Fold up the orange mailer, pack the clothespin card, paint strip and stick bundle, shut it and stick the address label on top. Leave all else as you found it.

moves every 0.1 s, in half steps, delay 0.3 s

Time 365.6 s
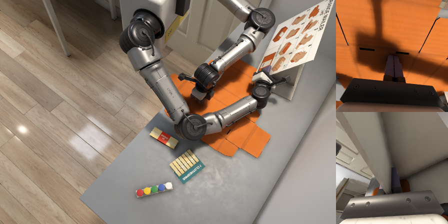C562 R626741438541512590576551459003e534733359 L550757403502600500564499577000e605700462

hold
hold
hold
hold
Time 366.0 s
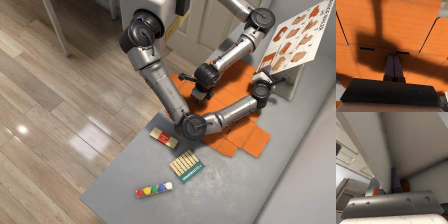C562 R626741438541512590576551459003e534733359 L550757403502600500564499577000e605700462

R500502500500498504500
hold
hold
hold
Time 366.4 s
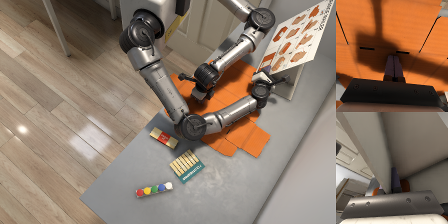C562 R626741438541512590576551459003e534733359 L550757403502600500564499577000e605700462

hold
hold
hold
hold
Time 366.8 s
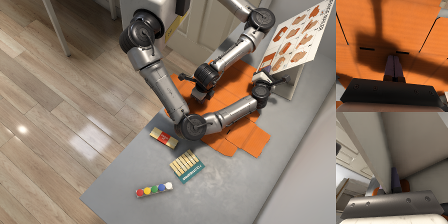C562 R626741438541512590576551459003e534733359 L550757403502600500564499577000e605700462

hold
hold
hold
hold
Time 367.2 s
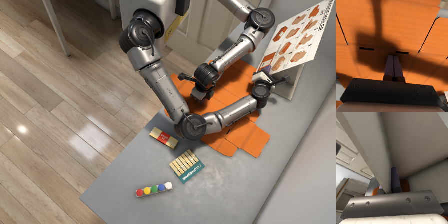C562 R626741438541512590576551459003e534733359 L550757403502600500564499577000e605700462

hold
hold
hold
hold
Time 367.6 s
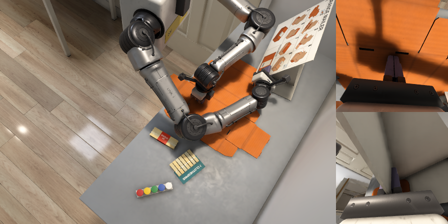C562 R626741438541512591576551459003e534733359 L550757403502600500564499577000e605700462

hold
hold
L500490500500500502514
R500500498 L500480500500500504500
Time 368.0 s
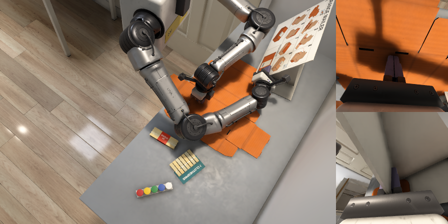C562 R626741438541512591576551459003e534733359 L550757403502600500564499577000e605700462

R501500490500500504500 L500476500500500504500
R504500478 L496480502
R506502472500504504500 L485490509
R507502470 L474500518
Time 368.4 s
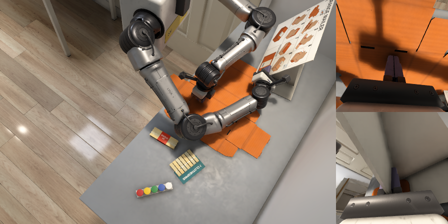C562 R626741437540512591576551459003e534733359 L550755403500600500564500577000e606699462

R504502472500504502500 L470504524
R506502472500504504500 L472506522500500500486
R506500472500504504500 L483510513
R506500474500504504500 L494514503
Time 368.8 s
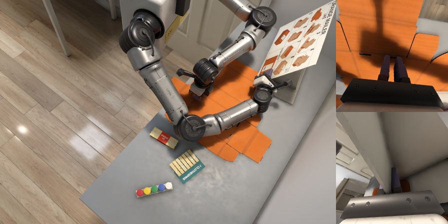C562 R627741432541512590575551459003e533733358 L547753406500600500564500577014e606699462

R504502482 L500510500
L500504500
hold
hold
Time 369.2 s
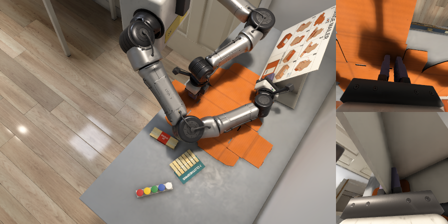C562 R628741427543512590574551457003e532732357 L543755408500600500564500577011e605700462

L500504500
L500508500
L500510500
L500508500
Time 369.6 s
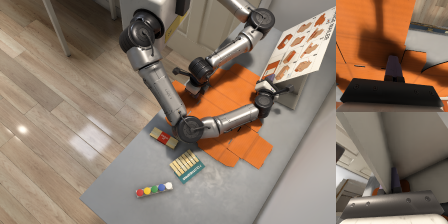C562 R628741426543512589575551457003e532732357 L544755408500600500564500577000e605701462

L500508500
L500508500
L500508500
L500512500
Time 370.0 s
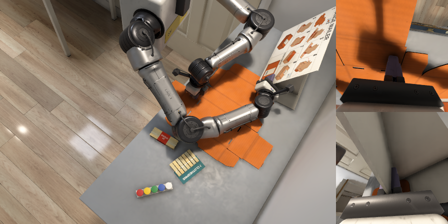C562 R628741426543512589574551457003e532733357 L544757408500600500564500577000e605702462

L498514500
L496518502
L496522504
L494524503
hold
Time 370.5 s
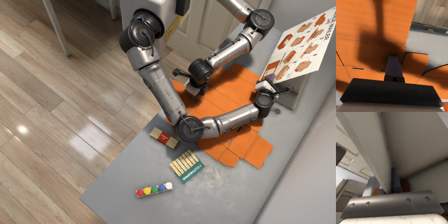C562 R628741426543512589574551457003e531732357 L544757408500600500564500577000e605702462

hold
hold
R502502500
L492524503
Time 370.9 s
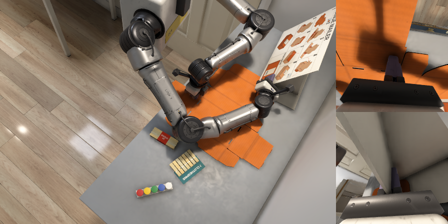C562 R628741426543512589574551457003e531732357 L544757408500600500564500577000e605702462

R504502500
hold
hold
R504502502 L490526503
hold
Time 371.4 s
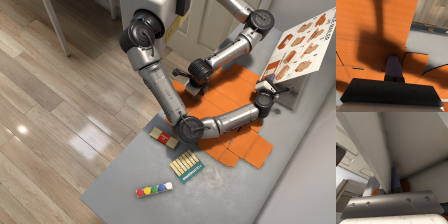C562 R628741426543512589574551457003e531732357 L544757408500600500564500577000e605702462

hold
hold
R506502503
hold
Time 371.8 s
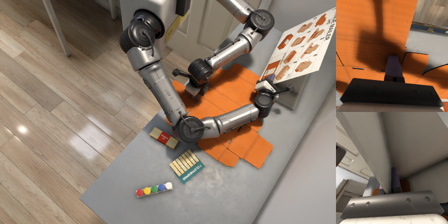C562 R628741426543512589574551457003e531732357 L544757408501600500564500577000e605702461

L488526503
R508502503
hold
hold
hold
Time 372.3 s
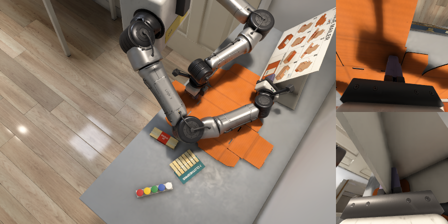C562 R628741426543512589574552457003e531732357 L544757408501600500564500577000e605702461

R510504503 L486526503
hold
hold
R512502503 L484526503
